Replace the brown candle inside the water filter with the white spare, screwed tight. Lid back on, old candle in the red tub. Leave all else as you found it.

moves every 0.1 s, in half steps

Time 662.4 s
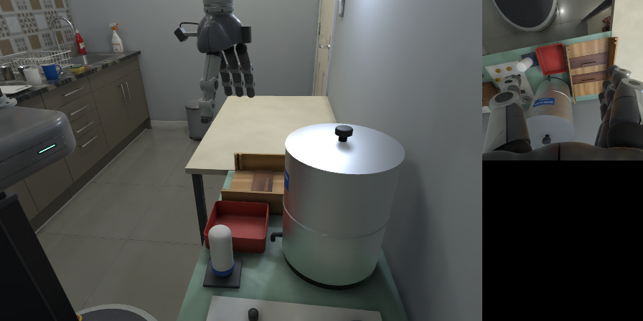C529 R487548416500600500535500594153t500408676i530590678m500590678r470590678e414430370

hold
B503500506
B511500520
B521501538
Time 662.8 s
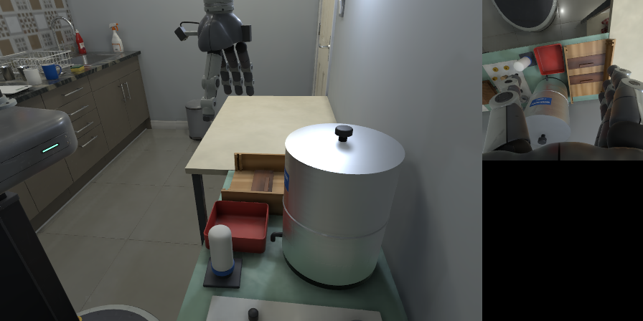C529 R487548420500600500531500595153t500408676i530590678m500590678r470590678e416430371

R502502502 B528501552
B531502556
B530501554
B524501543
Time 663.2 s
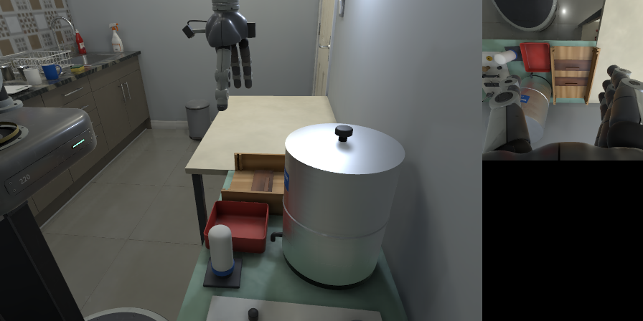C529 R490548437500600500515500599153t500408676i530590678m500590678r470590678e427430376

B514501528
R498498499
R499498497
hold
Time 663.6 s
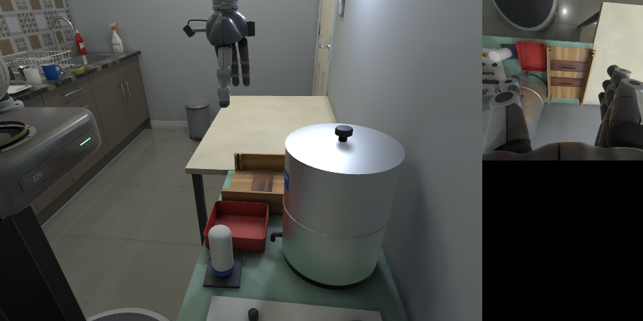C529 R489548440500600500512500599153t500408676i530590678m500590678r470590678e429430378

hold
hold
hold
R515494482t500502500i500498500m500498500r500498500
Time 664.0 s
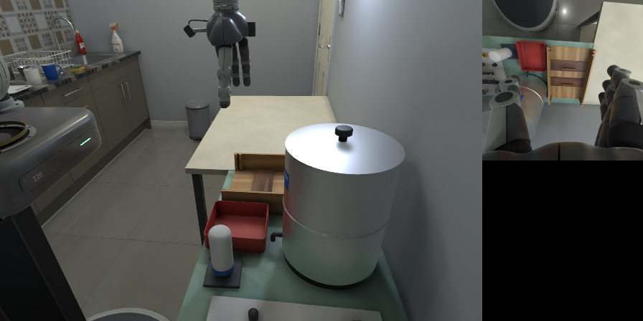C529 R489548440500600500512500599153t500408676i530590678m500590678r470590678e429430378

R534488463t500511500i500489500m500489500r500489500
R554482445502500501500t500511500i500488500m500488500r500488500
R565480432504500499500t500510499i500490499m500490499r500489499
R571478426t500508499i500490499m500490499r500490499
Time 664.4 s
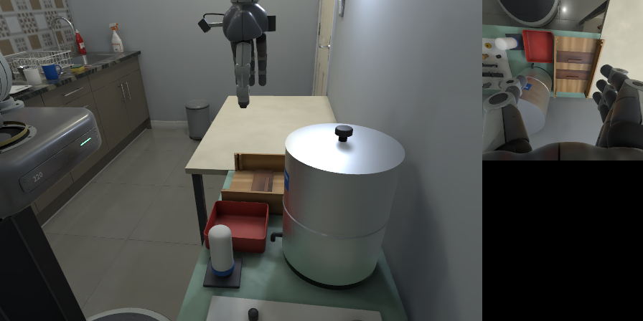C529 R502544427500600502512498599133t500420676i530576678m500576678r470576678e430430374

R571480426t500507500i500489500m500489500r500489500
R571484426502500501500t500506500i500488500m500488500r500488500
R574486424t500507500i500488500m500488500r500488500
R574490422503500499500t500508499i500488500m500488500r500488500
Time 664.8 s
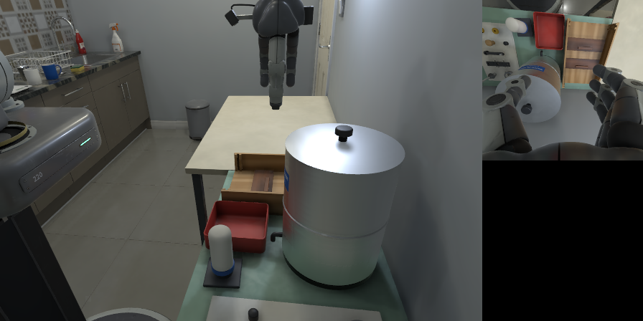C529 R518540410500600504511497599110t500428676i530561678m500561678r470561678e435431369

R572494422t500508499i500488500m500488500r500488500
R574496424503502499500t500509499i500488500m500488500r500488500
R574498424503502499500t500510500i500488500m500488500r500488500
R574500424503500499500t500511500i500488500m500488500r500488500
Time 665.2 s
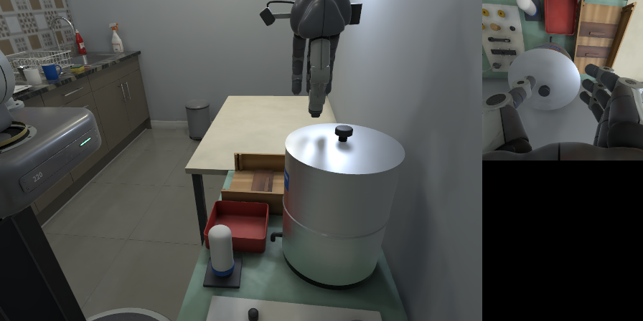C529 R534540393500600506512494599085t500438676i530547678m500547678r470546678e444436363

R568500429t500511500i500488500m500488500r500488500
R554500443501500498500t500511500i500488500m500488500r500488500
R537500460501500498500t500512500i500495500m500495500r500495500
R517500481t500512500i500495500m500495500r500495500
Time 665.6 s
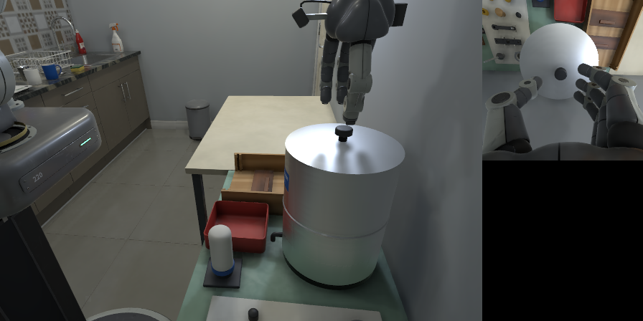C529 R544540382500600507512493599061t500451676i530536678m500536678r470535678e451441359

Rt500512500i500496500m500496500r500496500
R500500500t500512500
Rt500502500
Rt500508498i500494499m500494499r500495499
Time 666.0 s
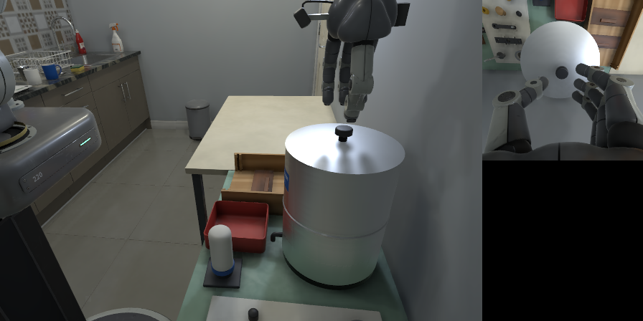C529 R545540382501600507512493599048t500461676i530532678m500532678r470531678e452441359

R500506500t500502500i500499500m500499500r500499500
R500522500t500508498i500497499m500497499r500497499
R500538500t500502501i500502501m500502501r500502501
R500544500
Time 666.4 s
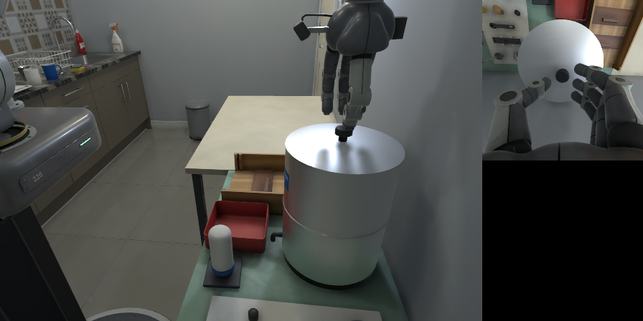C529 R545546382500600506512494599040t500466675i530530678m500530678r470530678e453442359

R500540500
R500534500i500501500m500501500r500501500
R500528500
R500514500
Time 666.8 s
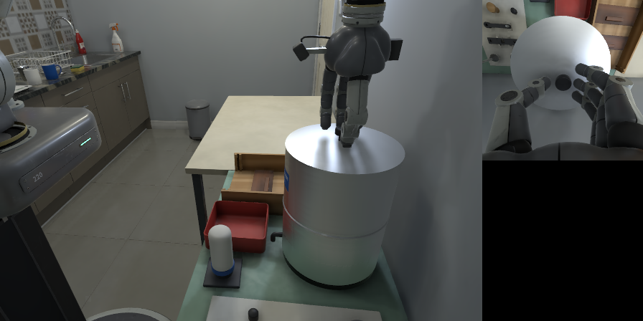C529 R545553382500600506512494599042t500466676i530531678m500531678r470531678e456444359

hold
R498498499
Rt500506500i500494500m500494500r500494500
Rt500512500i500487500m500487500r500487500
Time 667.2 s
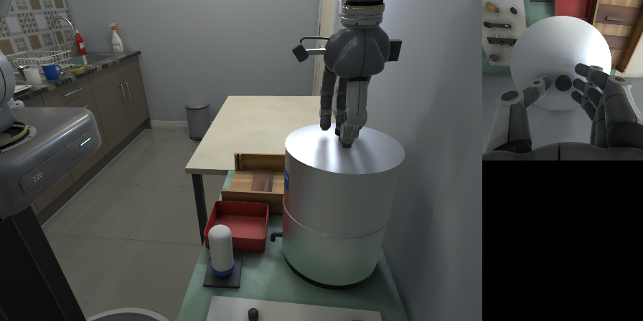C529 R545553382501600507512493599037t500468676i530528678m500528678r470528678e455444359

R500500500t500512500
Rt500503499i500499499m500499499r500499499
Rt500508496i500500498m500497497r500500498
Rt500515493i500496497m500492496r500497497
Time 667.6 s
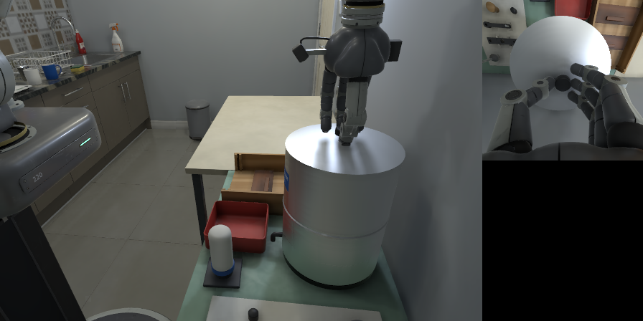C529 R545553382501600507512493599027t500475675i530522677m500526678r470522677e455444359

R500496500t500517492i500493497m500489496r500493497
R500486500t500515494m500488496
R500476500t500515495i500495499m500483495r500494499
R500470500t500513496m500481495
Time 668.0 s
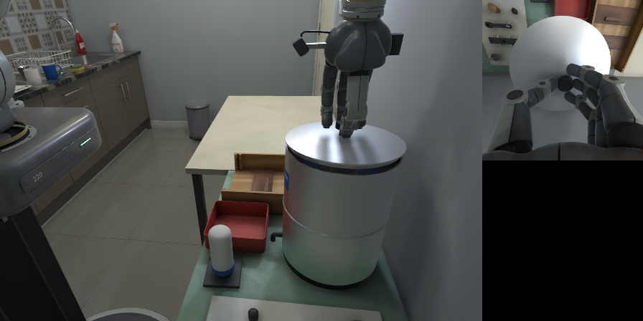C529 R545549382501600507512493599025t500480673i530514675m500528679r470514675e455443359

R500464500i500497500m500480494
R500464500t500513496i500497500m500478494r500498500
R500470500r500498500
R500482500
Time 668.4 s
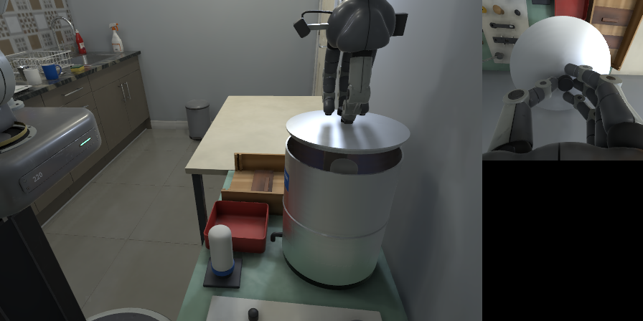C529 R545543382501600507512493599025t500480674i530511675m500528679r470512675e453442359

hold
Rt500511496m500480494
Rt500509497i500501501m500482495r500501501
R496500505t500508498i500502501r500502501
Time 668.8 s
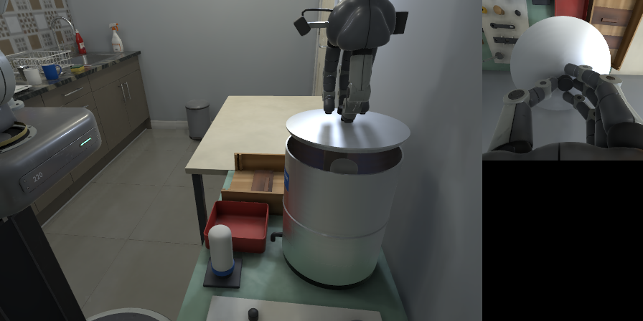C529 R545543382501600506512493599025t500480675i530512675m500528679r470512675e452442359

R484498526t500507498m500481495
R473498552m500483495
R460496577i500501501m500485496r500501501
R450498593t500507498i500502501r500502501
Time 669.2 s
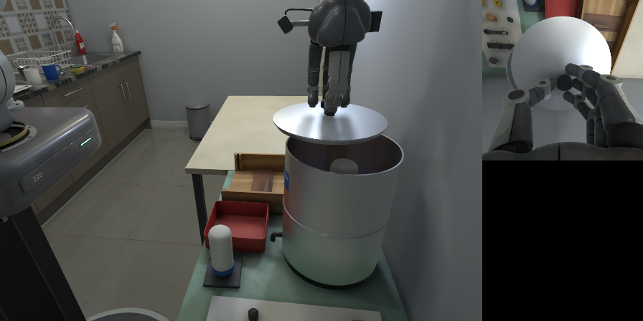C529 R538542395501600506512493599026t500479675i530513676m500527680r470513676e450439362

R449496596m500486496
R449496596t500506498
R449496596t500506498
R446498598502500501500t500505498i500501500r500501500
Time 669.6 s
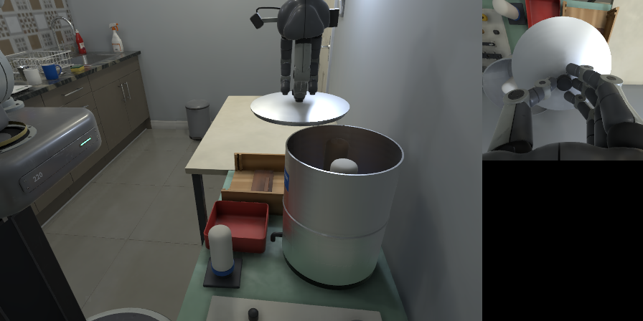C529 R527542417501600506512494599026t500478676i530514676m500527680r470514676e445437369

R448498598m500486496
R449500596m500485495
R449508596t500507498
R449516596t500508497
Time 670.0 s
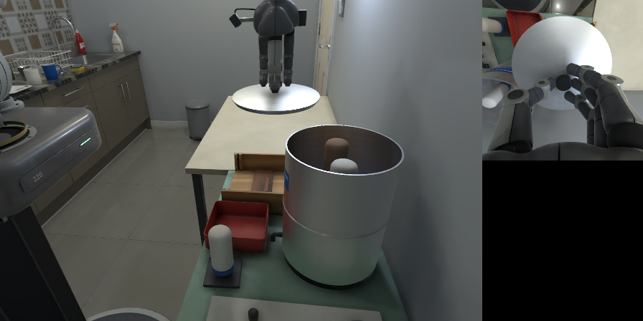C529 R515543438501600507512493599026t500476676i530515676m500525679r470515676e442437377

R449524594t500509497
R453532591i500499500r500499500
R454542588
R455550586
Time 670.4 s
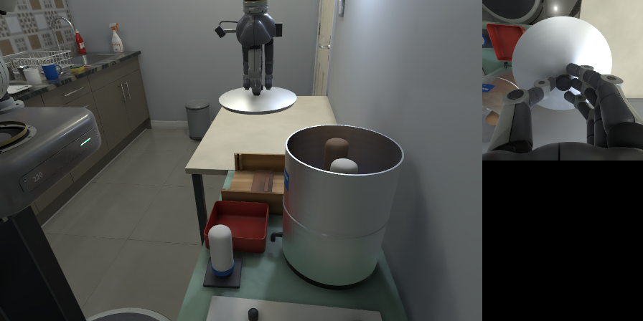C529 R505552458501600506512494599026t500477676i530514676m500525679r470514676e444440386

R455556584
R456558582
R457558580
R459558579
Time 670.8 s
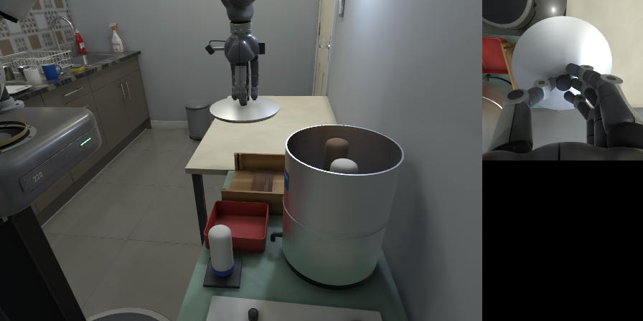C529 R496565477500600506512494599026t500477676i530514676m500525679r470514676e447447399

R459558581
R457560580
R457560580
R457560580
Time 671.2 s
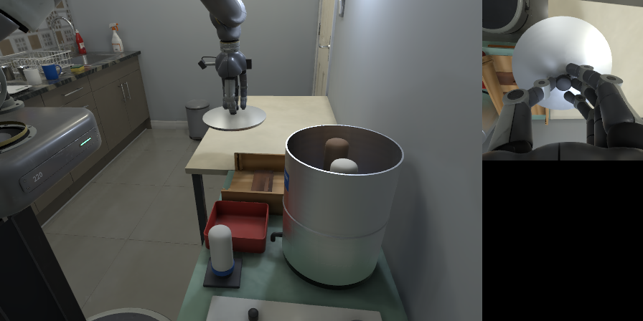C529 R486579495500600506512494599026t500477676i530514676m500525679r470514676e448458412

R457560580
R460564577
R462570571
R468578561
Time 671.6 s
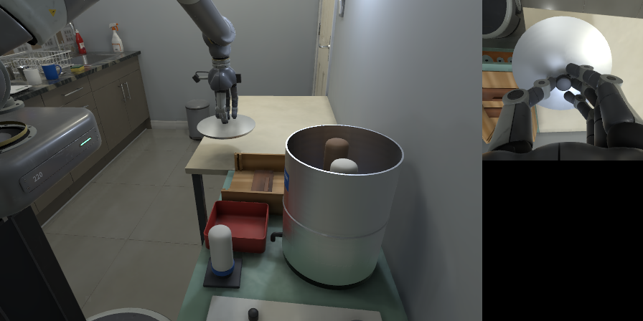C529 R477594511500600506512494599026t500477676i530514676m500525679r470514676e446472426

R478582543
R486584527
R496584511
R500578500
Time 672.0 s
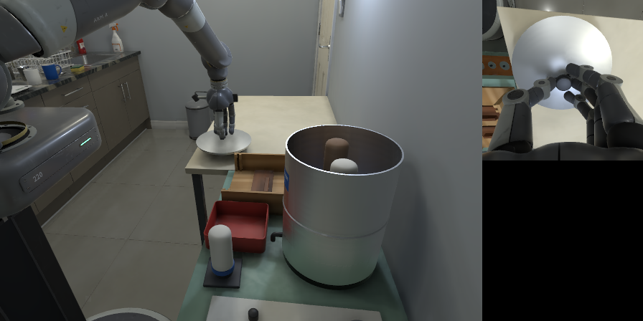C529 R475613517500600506512494599026t500477676i530514676m500525679r470514676e446487435

R503558497
R503538499
R501524498
R501518498
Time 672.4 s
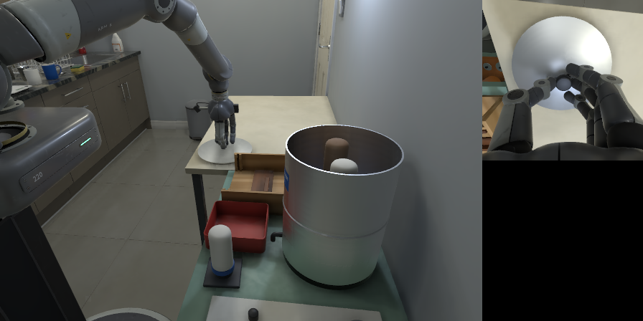C529 R475621516501600507512493599026t500477676i530514676m500525679r470514676e447494437

Rt500508498i500501501r500501501
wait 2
R500504500t500505499m500490498
Rt500501500m500498500
Rt500499500i500501500m500501500r500501500
Rt500498500i500502500m500502500r500502500
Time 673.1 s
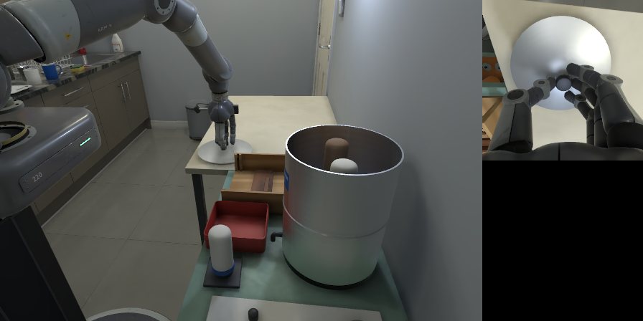C529 R475622517501600507512493599028t500476676i530515677m500527680r470515677e447494437

Rt500497500i500504500m500503500r500504500
Rt500495500i500507500m500505500r500507500
Rt500495499i500509500m500503499r500508500
Rt500498500i500507501m500499499r500507501
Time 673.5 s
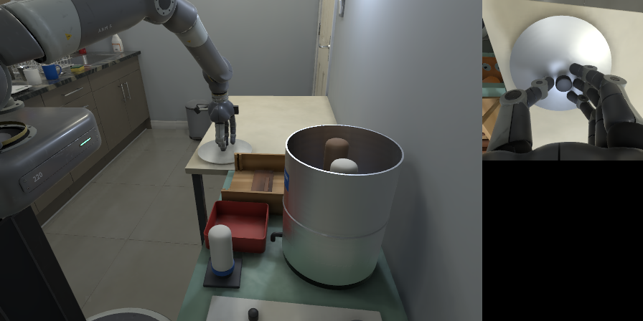C529 R475622517501600507512493599037t500471676i530522677m500531679r470522677e447495437

Ri500505501m500497499r500505501
hold
R501492498t500495499i500507500m500504499r500507500
R501470498t500491500i500510500m500508500r500510500
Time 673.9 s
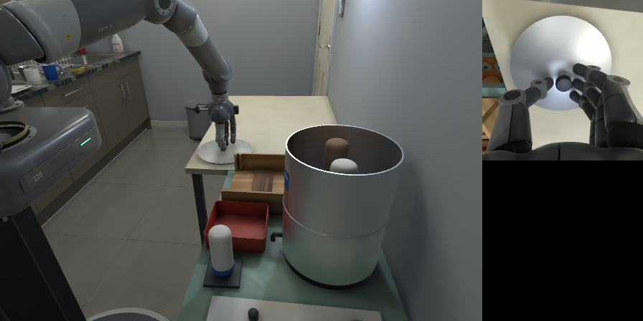C529 R475622516501600507512493599036t500470676i530528678m500529678r470528678e447494437

R501446498500502500500i500509500r500509500
R503428492500510500500
R508418484500524500500t500497500
R518414468497550501500
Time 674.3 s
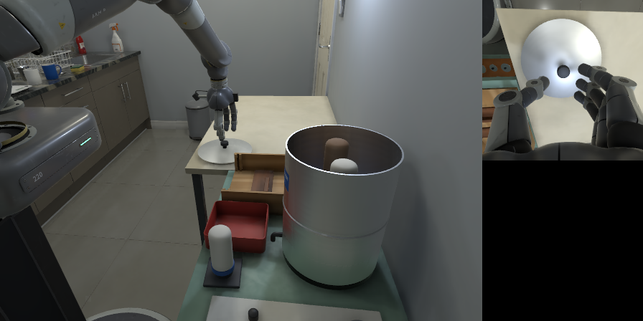C529 R476607515502600508521492598051t500462676i530536678m500536678r470536678e445482433

R524416451497574501500
R530418441500586500500
R534418436500592500500
R535422432497596501500
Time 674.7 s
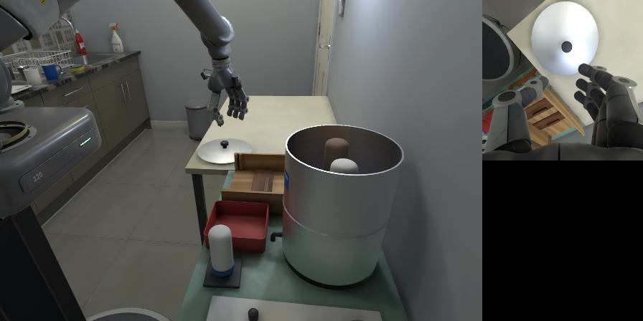C529 R482589503506600506574492567052t500461676i530536678m500536678r470536678e440465426

R536430430497596501500
R539436425497594501500
R541440419499594502500
R545446416499594502500
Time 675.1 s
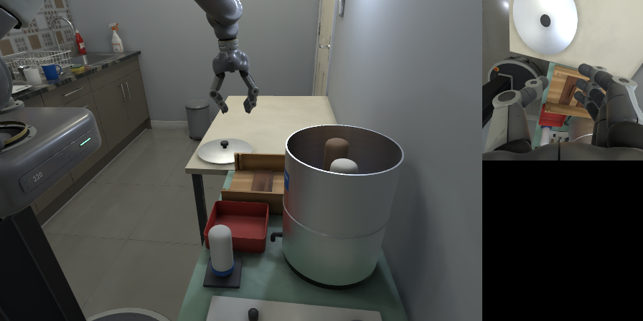C529 R491574486507600501600493501052t500461676i530537678m500536678r470536678e434453419

R545450416497594501500
R545452416497594501500
R545452414498592499500
R548452413498592499500e488484487
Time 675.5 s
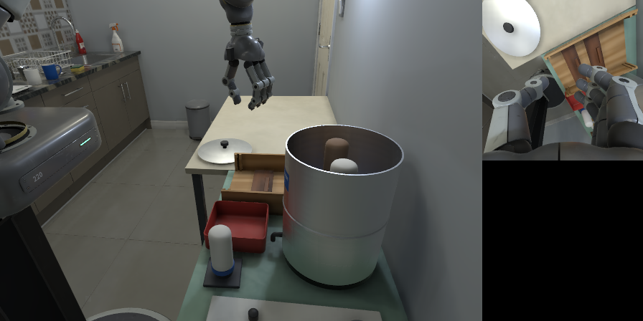C529 R500563467505600496576494435052t500461676i530537678m500536678r470536678e431447413

R548454413497594501500
R547456415497594501500
R550458412498594499500
R551466410498594499500
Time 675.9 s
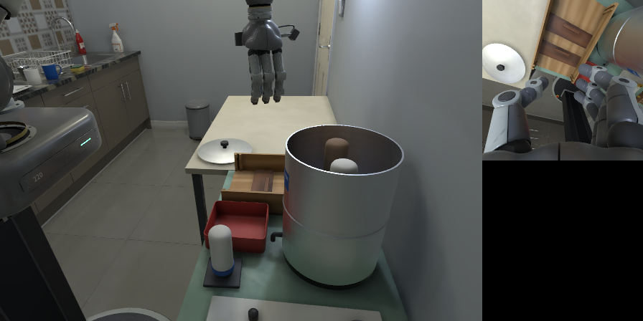C529 R511553448501600494513494401052t500461676i530537678m500536678r470536678e430444410

R554474409499594502500
R557482410499594502500
R560488409498594499500
R561496411498594499500
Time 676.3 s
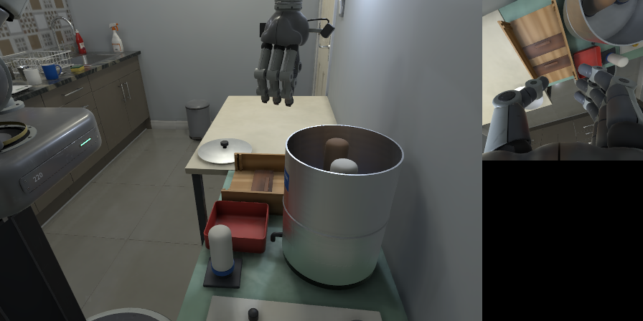C529 R523549428496600495444493418052t500461676i530537678m500536678r470536678e436446408

R562502410500594500500
R564506408500592500500
R564506410500592500500
R561508411500590500500
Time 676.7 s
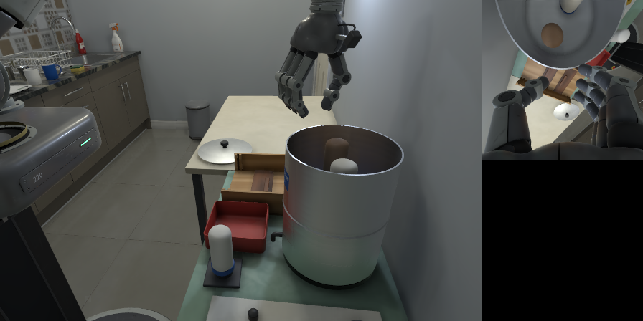C529 R537550408493600499403493475052t500461676i530537678m500536678r470536678e447453407

R557508418498584499500
R544506437498566499500
R529502459501544498500
R513500481501520498500
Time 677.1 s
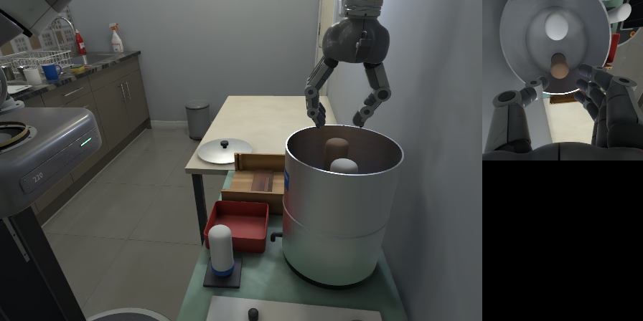C529 R546551394493600502404492526052t500461676i530537678m500536678r470536678e456460405

R503500492
hold
hold
R497520501
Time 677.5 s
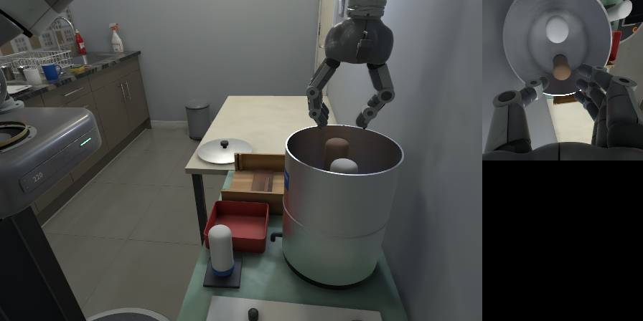C529 R547551393493600502404493528052t500461676i530537678m500536678r470536678e456460405

R498542499
R499550502
R500546500
R498540499
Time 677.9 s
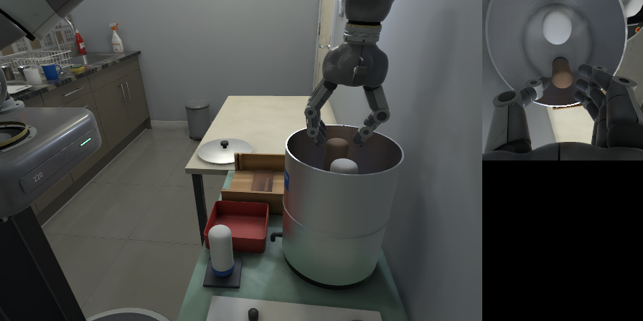C529 R547562394493600502404493528052t500461676i530537678m500536678r470536678e458464407

R498532499t500505500i500496500m500495500r500496500
R504518501t500508500i500493500m500494500r500493500
R506506502t500506498i500497499m500497499r500497499
Rt500512496i500494498m500493498r500495498
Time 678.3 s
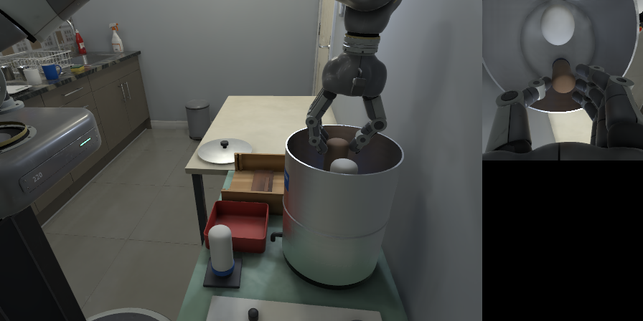C529 R547565394493600502404493528044t500467675i530532678m500535678r470531677e459466407

Rt500518494i500492498m500488497r500492498
Rt500518494i500492498m500487497r500492498
Rt500518495i500492499m500484497r500492499
R497500501500496500500t500518494i500494499m500482496r500494499
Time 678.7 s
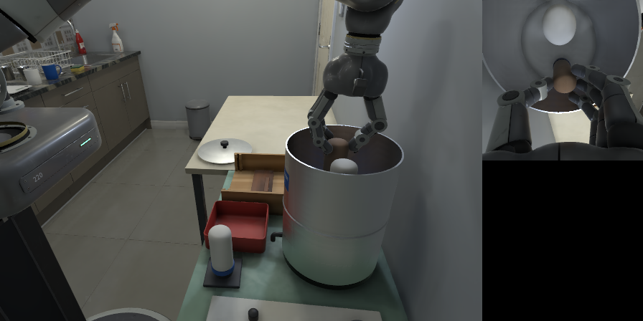C529 R548565394493600502404493527041t500472674i530522675m500536678r470522675e459466407

R497500501500478500500m500480496
R497500503500454500500i500497500r500497500
R497500503501426498500t500517495
R497500503501404498500i500499500r500499500
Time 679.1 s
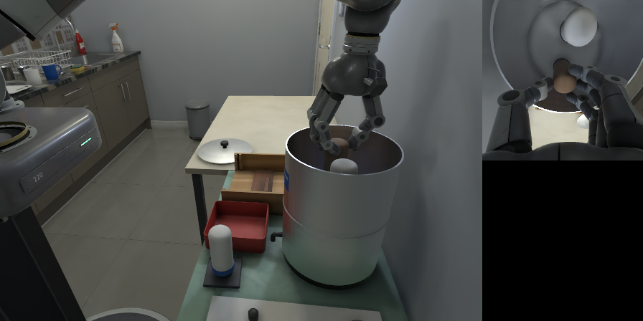C529 R547565394493600499401493486041t500472675i530519675m500535679r470519675e459464405

R497500503500390500500t500515495i500501500m500481496r500501500
R497500503500384500500t500515495
R495500502500382500500t500513496m500482496r500502500
R496500501501384498500t500512497i500502501r500502501
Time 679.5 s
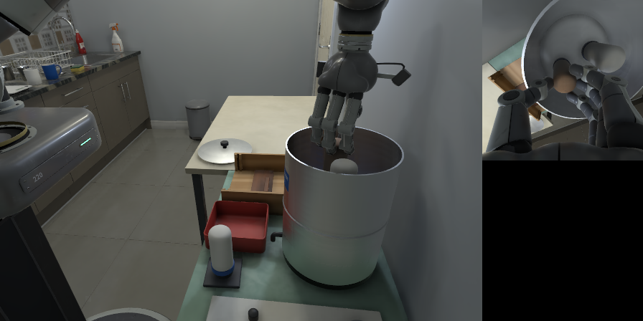C529 R547565395496600494448493415041t500472675i530520675m500536679r470520675e459459400

R496500499501386498500
R496500499500386500500
R496502499497384501500m500484497
R496502499498384499500t500512496i500501500m500485497
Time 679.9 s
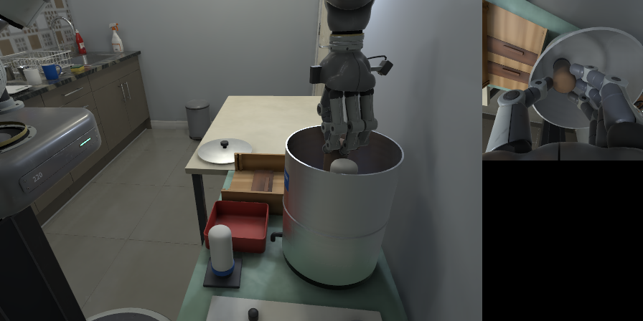C529 R546565395502600494531493405041t500471675i530521676m500535679r470521676e457453392

R499502497498386499500r500501500
R499500496500390500500t500510497i500501500
R501500496500392500500
R501502496500394500500t500511497
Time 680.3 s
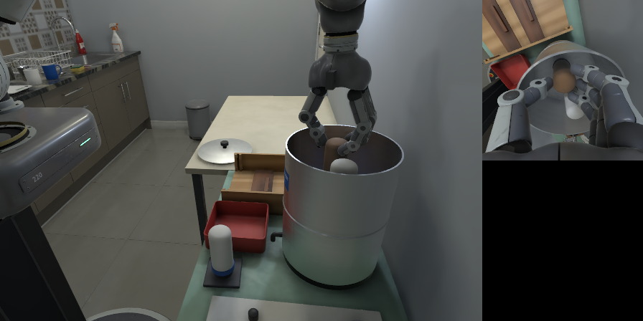C529 R545565394507600497592493460041t500471675i530522676m500535679r470522676e456448383

R503500497500398500500t500512497
R503502497500400500500
R503502497502400501500
R505502498502400501500
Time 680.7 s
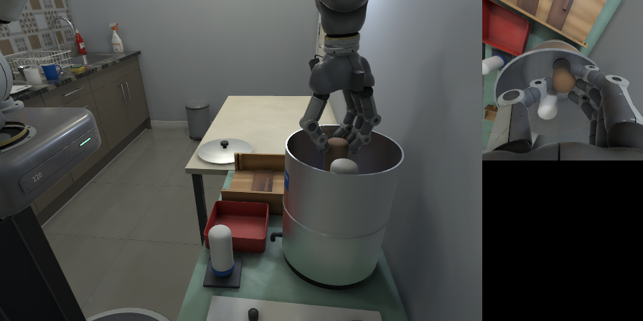C529 R545565394507600502593493536041t500470676i530522676m500535679r470522676e457447374

R504502499500400500500
R504502499500402500500
R506502500499402502500
R506502502499400502500
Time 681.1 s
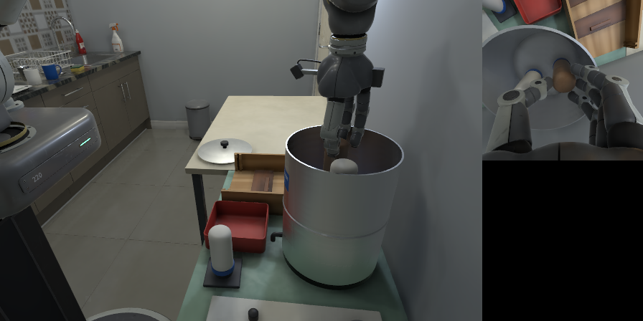C529 R546565393503600506543494590041t500470676i530522676m500534679r470522676e460448365

R506502502502400501500
R506502502502400501500
R505502504500400500500
R505502504500400500500
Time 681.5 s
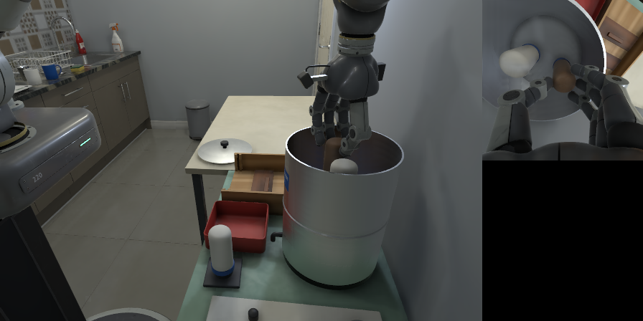C529 R547565393498600506468494594041t500470676i530522676m500535679r470522676e464452359

R503502503500402500500
R502502505499402502500
R502502505499398502500
R502502505500400500500
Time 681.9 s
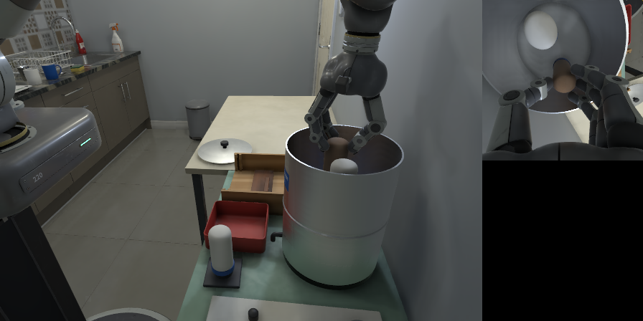C529 R547564393494600503411493545041t500471676i530522676m500535679r470522676e468457355

R501502504500416500500t500511496
R499502504499440502500t500508497m500488497
R499500502499466502500t500503499m500495499
Rt500499500m500501500
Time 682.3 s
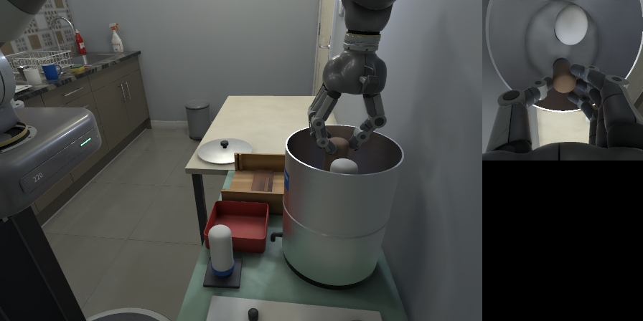C529 R547564394493600500401493508043t500470675i530522676m500536679r470522676e469459354

Rt500498500i500502500m500502500r500502500
Rt500497500i500504500m500503500r500504500
Rt500496500i500505500m500504500r500505500
Rt500492500i500510501m500505499r500510501
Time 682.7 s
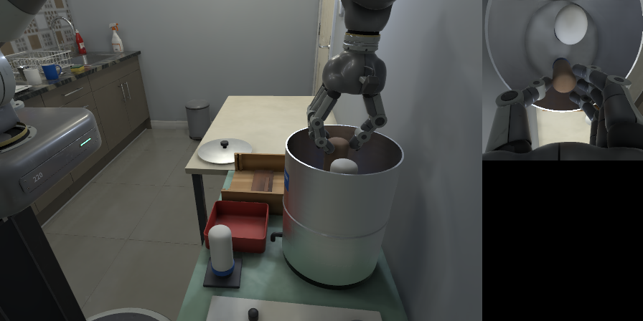C529 R547565394493600500401493509050t500466676i530526676m500539679r470526676e469459354

Rt500494500i500510501m500501499r500510501
R498492499500506500500i500508501m500497499r500508501
R497472501500520500500r500504501
R496462499500542500500i500502501m500497500r500502501
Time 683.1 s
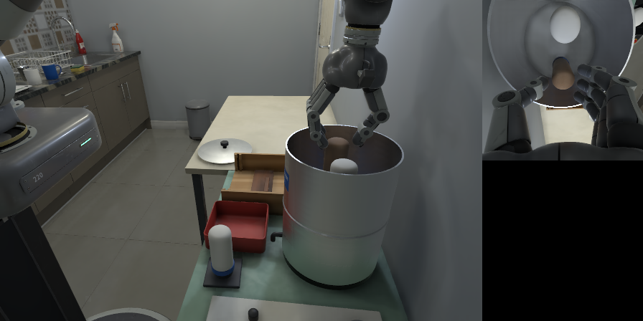C529 R547561394493600501402493520053t500461676i530535677m500538678r470535678e468457355

R496470499500566500500
R498486499500584500500
R500494500500596500500
R498496499500600500500
